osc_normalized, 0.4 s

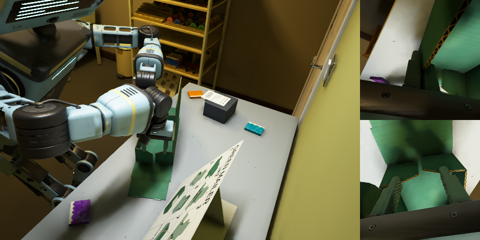R 531 -150 78, -3 9 -100, -100 -8 2, 60. L 458 -56 43, 3 -53 -85, 100 5 1, 3. Base. Camera 660 -774 705, -6 79 -62, 99 14 7

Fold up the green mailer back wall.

[-0.004, 0.006, -0.025, -0.019, -0.048, -0.003, -0.01, -0.004, 0.080, 0.131, -0.004, -0.001, 0.005, 0.64, 0.000, 0.000, 0.000]
